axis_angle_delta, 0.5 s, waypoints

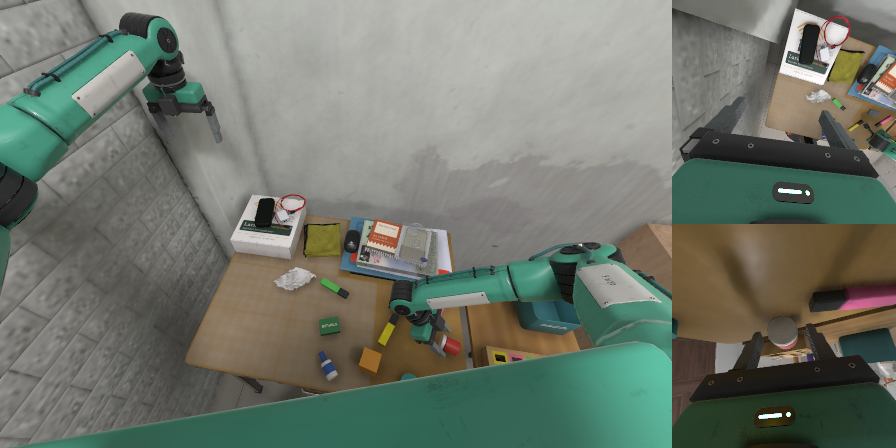R 329 -353 32, -40 -58 -71, 82 -57 0, 64. L 773 247 474, 1 1 -100, -20 -98 -1, 110. Base. Head -8 50. Camera 133 -11 859, 63 -9 -77, -15 -99 0

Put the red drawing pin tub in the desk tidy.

right position: -0.3 -0.3 -1.1; rotation: 0.82 -0.56 0.04 0.1
left position: 0.0 0.0 0.0
base: 0.0 0.0 0.0
